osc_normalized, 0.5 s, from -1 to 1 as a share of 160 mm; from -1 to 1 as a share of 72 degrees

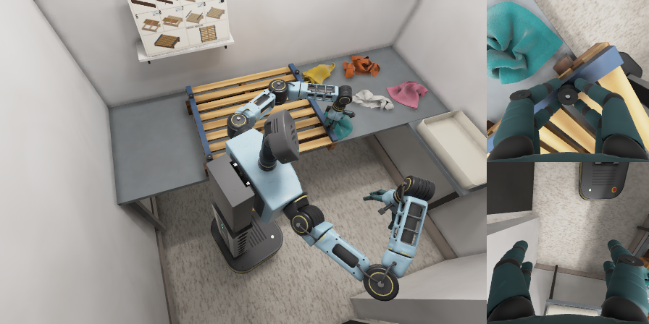R 362 -350 315, 0 0 -100, 0 100 0, 112, tips 19 -66 131, 19 66 131, -19 66 131, -19 -66 131. L 579 130 156, -1 0 -100, -80 -60 1, 18, tips 18 17 131, 19 -17 131, -19 -17 131, -19 17 131. Base. Camera -258 -314 1245, 26 39 -88, 85 -53 2

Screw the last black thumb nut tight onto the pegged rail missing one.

[0.000, 0.000, 0.000, 0.000, 0.000, 0.000, -1.00, 0.000, 0.000, 0.000, 0.000, 0.000, 0.000, 0.000, 0.000, 0.000, 0.000, 0.000, 0.000, -0.004, 0.004, 0.000, 0.005, 0.001, 0.809, 0.85, -0.001, -0.035, -0.002, 0.000, 0.029, -0.002, 0.000, 0.030, -0.002, 0.000, -0.031, -0.004, 0.000, 0.000, 0.000]
